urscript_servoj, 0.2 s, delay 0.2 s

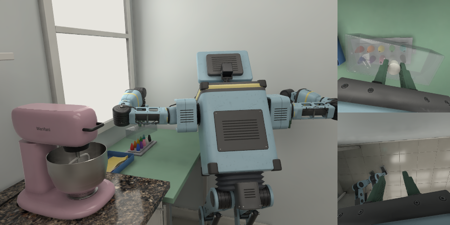R joints 118 109 -76 142 100 -97 48, 262 -434 116, 0 0 -100, -25 -97 0, 42. L joints 110 99 -65 119 99 -102 74, 341 502 152, 1 -1 -100, 79 -61 1, 27. Torso joints 361. Base. Camera -1231 402 609, 97 -5 -24, -6 -100 -3
servoj([2.0601, 1.9003, -1.3218, 2.4726, 1.7450, -1.6960, 0.8348]) # right
rq_move(157) # right
servoj([1.9227, 1.7222, -1.1264, 2.0755, 1.7302, -1.7840, 1.2876]) # left
rq_move(193) # left
set_torso([0.361])
set_base([0.000, 0.000, 0.0000])

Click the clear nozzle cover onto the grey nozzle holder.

servoj([1.9612, 1.8279, -1.1634, 2.1383, 1.7571, -1.7814, 1.4231]) # left
rq_move(253) # left
